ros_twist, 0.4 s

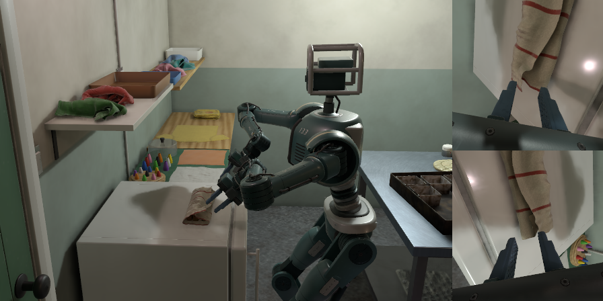R 402 -85 93, 65 0 -76, 76 -1 65, 32. L 440 123 75, 73 -1 -68, -68 2 -73, 34. Base. Camera 320 1575 773, 5 -95 -32, -100 -5 0

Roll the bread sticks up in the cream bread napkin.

right_twist: {linear: {x: 0.000, y: 0.000, z: 0.000}, angular: {x: 0.00, y: 0.00, z: 0.00}}
right_gripper: {position: 0.032}
left_twist: {linear: {x: 0.065, y: -0.002, z: -0.035}, angular: {x: -0.01, y: -0.09, z: 0.00}}
left_gripper: {position: 0.034}
cmd_vel: {linear: {x: 0.000, y: 0.000}, angular: {z: 0.000}}
